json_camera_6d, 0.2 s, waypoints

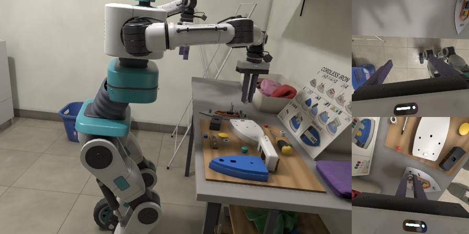R 309 -76 1258, -9 93 35, -97 0 -24, 18. L 39 -326 1515, -10 93 36, 14 37 -92, 128. Base. Camera 451, 10 -93 -36
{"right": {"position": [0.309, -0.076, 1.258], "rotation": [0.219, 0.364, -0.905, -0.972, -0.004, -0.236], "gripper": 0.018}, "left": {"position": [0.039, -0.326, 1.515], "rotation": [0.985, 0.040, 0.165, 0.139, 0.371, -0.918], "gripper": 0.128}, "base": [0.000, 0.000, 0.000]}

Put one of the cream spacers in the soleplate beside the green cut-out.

{"right": {"position": [0.307, -0.058, 1.265], "rotation": [0.219, 0.364, -0.905, -0.972, -0.004, -0.236], "gripper": 0.000}, "left": {"position": [0.039, -0.326, 1.515], "rotation": [0.985, 0.040, 0.165, 0.139, 0.371, -0.918], "gripper": 0.128}, "base": [0.000, 0.000, 0.000]}
